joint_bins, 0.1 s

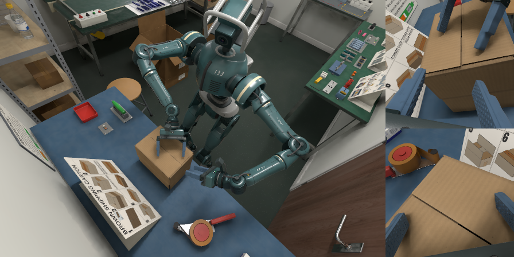R joints 102 4 -115 97 -139 35 79, 484 165 204, 50 60 -62, 77 -64 1, 109. L joints 53 81 -65 97 -30 52 -121, 466 300 230, 34 -84 -42, -83 -6 -55, 60. Torso joints 429. Base. Camera 740 477 1019, -44 -36 -82, -75 65 11

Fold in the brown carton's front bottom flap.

128 128 128 128 128 128 128 254 132 127 127 125 120 137 154 139 128 128 128 128
